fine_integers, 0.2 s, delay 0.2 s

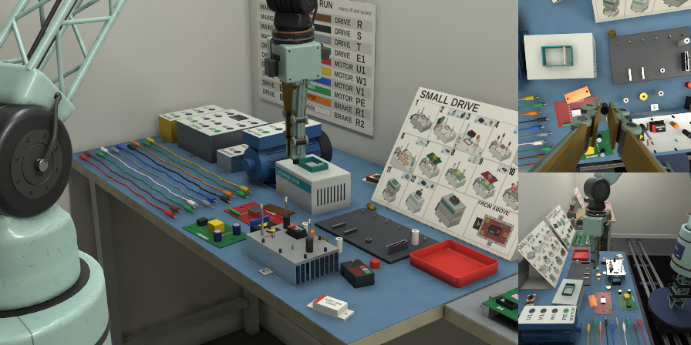R 771 349 189, 3 2 -100, -28 -96 -2, 13. Base. Camera -235 -977 734, 53 78 -34, 82 -57 -3
77130,34873,18868,-30898,4376,-385,1307,0,0,0

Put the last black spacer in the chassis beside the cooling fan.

66209,28757,18093,-31085,4399,30,753,1,4,1
